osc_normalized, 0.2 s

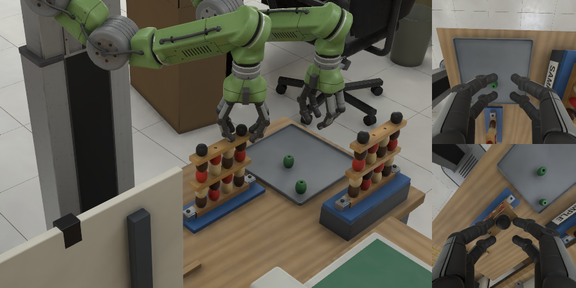R 484 51 190, -1 0 -100, 67 74 0, 30, tips 18 -23 146, 18 23 146, -18 23 146, -18 -23 146. L 509 292 141, 0 0 -100, 100 1 0, 22, tips 19 19 147, 18 -19 146, -18 -19 147, -18 19 146. Base. Camera 1361 -853 1019, -60 57 -57, 67 74 3

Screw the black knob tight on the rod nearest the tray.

[0.015, 0.030, -0.003, 0.007, -0.007, 0.509, 0.52, 0.000, 0.000, 0.000, 0.000, 0.000, 0.000, 0.000, 0.000, 0.000, 0.000, 0.000, 0.000, 0.000, 0.000, 0.000, 0.000, 0.000, 0.000, 0.66, 0.000, 0.000, 0.000, 0.000, 0.000, 0.000, 0.000, 0.000, 0.000, 0.000, 0.000, 0.000, 0.000, 0.000, 0.000]
